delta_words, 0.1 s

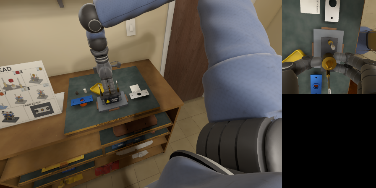R -177 470 507, 2 100 -6, 33 -6 -94, 25, tips 0 -26 158, 15 20 160, -15 21 160. Base. Camera 587, 0 70 71, 100 0 0

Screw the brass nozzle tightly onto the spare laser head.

R down 5 close 15t500509496i500492496m500492497 B500500500
